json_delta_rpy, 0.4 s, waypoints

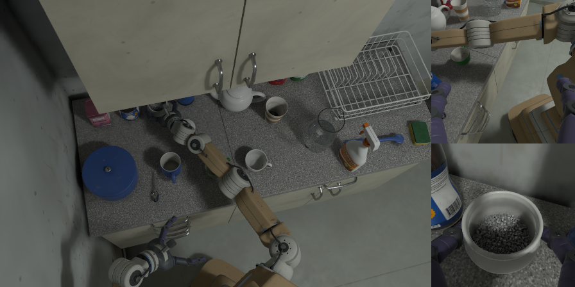R 733 -564 37, 78 -36 -51, -42 -91 0, 81, tips 0 -50 146, 0 47 147. L 316 -143 330, -30 -70 -64, -93 38 3, 126, tips 0 75 146, 0 -74 147. Camera 216 -25 1554, 14 -32 -94, -85 -52 5

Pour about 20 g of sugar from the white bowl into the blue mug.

{"right": {"position": {"x": -0.8, "y": 0.0, "z": 33.9}, "rotation": {"roll": -0.3, "pitch": -0.6, "yaw": 0.0}, "grip": 0.52, "thumb": {"thumb_x": 0.0, "thumb_y": 33.3, "thumb_z": -5.1}, "index": {"index_x": 0.0, "index_y": -45.2, "index_z": -11.0}}, "left": {"position": {"x": -0.3, "y": -0.1, "z": 0.1}}}
